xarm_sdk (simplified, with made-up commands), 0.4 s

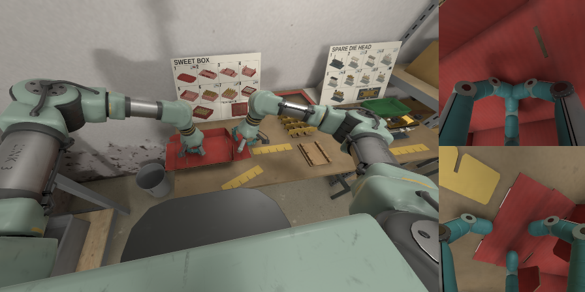R 485 -183 847, 0 20 -98, 0 98 20, 51, tips 0 -36 133, 28 16 133, -28 16 133. L 487 14 840, 1 -16 -99, -3 99 -16, 0, tips 0 7 131, 6 -2 131, -4 -2 131. Base. Head -10 53. Camera 94 -14 1395, 59 -10 -80, -17 -99 0
right.set_servo_cartesian([485.5, -183.1, 847.5, 168.5, -0.1, -179.9])
right.set_gripper_position(303)
right.move_thumb(0.0, -36.2, 133.1)
right.move_index(27.7, 15.9, 132.8)
right.move_middle(-27.5, 16.1, 132.6)
left.set_servo_cartesian([486.7, 13.9, 840.3, -170.9, 0.1, -178.2])
left.set_gripper_position(0)
left.move_thumb(0.0, 7.3, 130.5)
left.move_index(6.4, -1.7, 131.4)
left.move_middle(-4.0, -2.4, 131.2)
base.move(0.0, 0.0, 0.0)
head.move(-9.8, 53.2)

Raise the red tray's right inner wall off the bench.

right.set_servo_cartesian([486.4, -177.0, 857.9, 167.8, 0.0, -179.8])
right.set_gripper_position(218)
right.move_thumb(0.0, -27.7, 132.1)
right.move_index(27.8, 15.9, 132.7)
right.move_middle(-27.6, 16.1, 132.5)
left.set_servo_cartesian([486.5, 12.3, 828.3, -170.6, -0.2, -178.2])
left.set_gripper_position(112)
left.move_thumb(0.0, -10.3, 117.8)
left.move_index(-18.4, 11.3, 107.7)
left.move_middle(18.8, 10.8, 108.7)
base.move(0.1, 0.0, 0.0)
